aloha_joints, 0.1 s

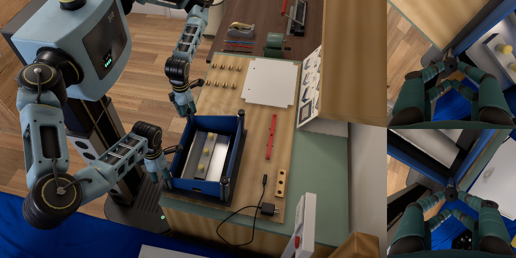R joints 73 62 -115 135 -126 69 -41, 276 -198 920, 0 0 -100, 53 -85 0, 19, tips 18 -18 131, 19 17 130, -19 9 127, -19 -7 127. L joints 61 37 -101 125 -126 81 48, 281 78 921, 0 0 -100, 70 -72 0, 18, tips 19 17 130, 19 -18 131, -19 -7 127, -19 6 127. Torso joints 835. Base. Camera 588 -615 1793, -23 56 -79, 96 27 -9
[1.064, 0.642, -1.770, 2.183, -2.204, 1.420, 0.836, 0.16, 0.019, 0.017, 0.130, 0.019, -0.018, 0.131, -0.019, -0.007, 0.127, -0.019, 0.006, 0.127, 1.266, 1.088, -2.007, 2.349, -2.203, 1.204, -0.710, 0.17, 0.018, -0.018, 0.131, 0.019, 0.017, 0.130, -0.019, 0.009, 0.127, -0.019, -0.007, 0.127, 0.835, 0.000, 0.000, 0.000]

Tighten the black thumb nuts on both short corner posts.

[1.182, 0.663, -1.893, 2.215, -2.174, 1.337, 0.260, 0.03, 0.019, 0.013, 0.129, 0.019, -0.009, 0.128, -0.019, -0.011, 0.128, -0.019, 0.010, 0.128, 1.172, 1.063, -1.911, 2.349, -2.220, 1.251, -0.051, 0.03, 0.018, -0.010, 0.129, 0.019, 0.006, 0.126, -0.019, 0.008, 0.127, -0.019, -0.006, 0.127, 0.835, 0.000, 0.000, 0.000]
